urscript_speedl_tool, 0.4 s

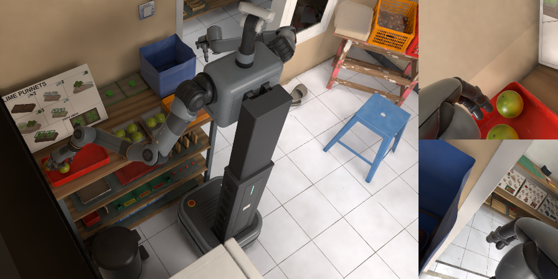R 82 1588 1673, 3 100 -8, -32 9 94, 96, tips 17 -13 122, 29 104 124, 6 107 125, -13 40 67. L -554 1663 985, -13 99 -6, 87 14 47, 60, tips 17 -8 123, 27 -85 125, 6 -85 125, -13 -40 67. Base. Camera 1726, 6 82 57, 100 -7 0

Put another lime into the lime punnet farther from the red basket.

speedl(in_tool([0.000, 0.000, 0.000, 0.00, 0.00, 0.00]), a=5) # right
rq_move(0) # right
set_thumb([0.000, 0.000, 0.000]) # right
set_index([0.000, 0.000, 0.000]) # right
set_middle([0.000, 0.000, 0.000]) # right
set_ring([0.000, 0.000, 0.000]) # right
speedl(in_tool([0.001, 0.009, 0.065, -0.02, 0.01, 0.00]), a=5) # left
rq_move(96) # left
set_thumb([0.000, 0.000, 0.000]) # left
set_index([0.000, 0.000, 0.000]) # left
set_middle([0.000, 0.000, 0.000]) # left
set_ring([0.000, 0.000, 0.000]) # left
set_base([0.000, 0.000, 0.000])
